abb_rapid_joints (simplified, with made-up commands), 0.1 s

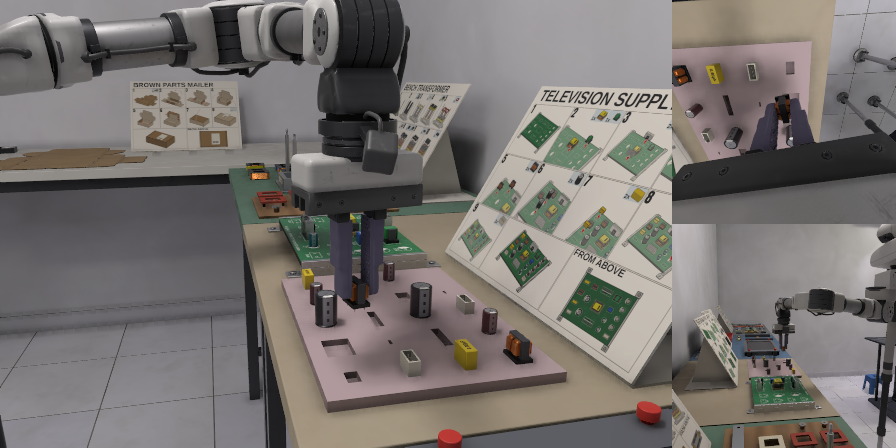R joints -41 97 92 112 84 85 -3, 684 -122 92, 0 -1 -100, -93 -38 0, 16. Torso joints 614. Base. Camera 659 -623 279, 1 97 -25, 100 -1 0
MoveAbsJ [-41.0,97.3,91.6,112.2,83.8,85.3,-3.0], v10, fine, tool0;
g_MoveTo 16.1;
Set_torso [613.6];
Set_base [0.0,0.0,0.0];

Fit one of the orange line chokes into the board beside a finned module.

MoveAbsJ [-48.9,98.3,92.1,113.3,83.2,84.9,-16.1], v400, fine, tool0;
g_MoveTo 0.4;
Set_base [0.0,0.1,0.0];
